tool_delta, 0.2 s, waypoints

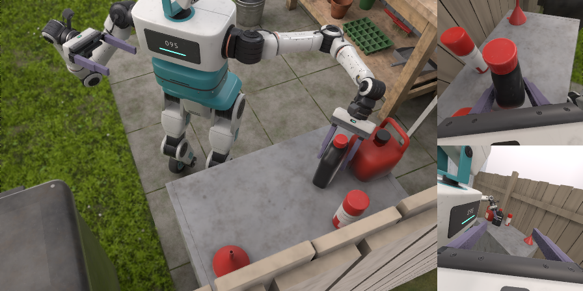R -331 788 849, 89 7 -46, -44 -20 -88, 128. L 348 1025 611, -37 78 -51, -81 0 59, 70. Camera 1121, -2 83 55, 100 2 0

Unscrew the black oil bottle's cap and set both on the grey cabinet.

L500500499500500500496
